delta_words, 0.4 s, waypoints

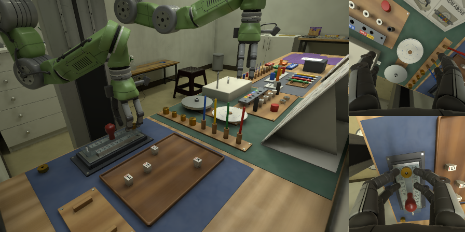R -154 304 556, 2 100 1, 64 0 -77, 28, tips 19 -22 146, 18 22 147, -18 23 146, -18 -23 146. L 241 177 697, 0 100 0, -25 0 -97, 126, tips 18 74 147, 18 -74 147, -18 -74 147, -18 74 147. Base. Camera 1172, -1 45 89, 100 3 0

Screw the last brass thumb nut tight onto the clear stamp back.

R left 4 up 13 near 2 tipnear 1 cw 1 tipleft 1 open 16t500492500i500508500m500507500r500493500 L right 0 B500500500
